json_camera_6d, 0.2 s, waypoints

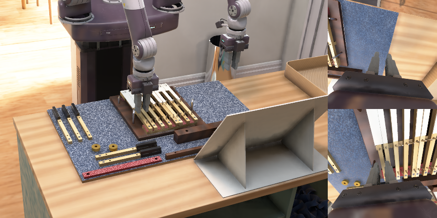R -75 -4 1849, -6 85 53, 91 -17 38, 18. L 247 -160 2018, -7 85 52, 91 -16 38, 21. Base. Camera 1919, 6 -85 -53
{"right": {"position": [-0.075, -0.004, 1.849], "rotation": [-0.413, -0.502, 0.760, 0.909, -0.170, 0.381], "gripper": 0.018}, "left": {"position": [0.247, -0.160, 2.018], "rotation": [-0.411, -0.502, 0.761, 0.909, -0.164, 0.383], "gripper": 0.021}, "base": [0.000, 0.000, 0.000]}

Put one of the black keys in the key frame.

{"right": {"position": [-0.088, -0.031, 1.830], "rotation": [-0.412, -0.504, 0.759, 0.909, -0.170, 0.381], "gripper": 0.018}, "left": {"position": [0.247, -0.161, 2.018], "rotation": [-0.411, -0.502, 0.761, 0.909, -0.165, 0.383], "gripper": 0.021}, "base": [0.000, 0.000, 0.000]}
